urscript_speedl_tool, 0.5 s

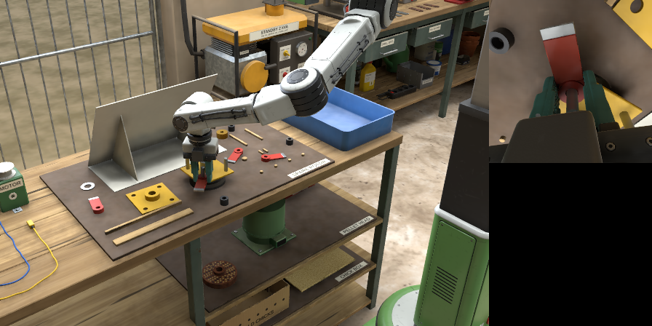R -131 840 1374, 1 100 2, -99 1 14, 30. Base. Camera 903, 0 50 87, 100 1 0

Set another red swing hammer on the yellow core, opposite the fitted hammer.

speedl(in_tool([-0.001, 0.000, -0.021, 0.00, 0.00, 0.00]), a=5)
rq_move(136)
set_base([0.000, 0.000, 0.000])
